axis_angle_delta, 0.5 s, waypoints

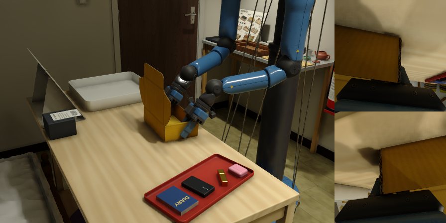R 508 -83 30, 66 2 -75, -2 100 1, 26. L 507 139 29, 64 -1 -77, 0 100 -1, 26. Base. Camera 1073 1240 663, -38 -83 -40, -91 41 0

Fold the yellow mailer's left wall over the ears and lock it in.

right position: -1.1 0.0 6.5; rotation: -0.17 -0.97 -0.15 1.6
left position: -1.6 0.2 6.0; rotation: 0.12 -0.96 0.26 2.0
base: 0.0 0.0 0.0
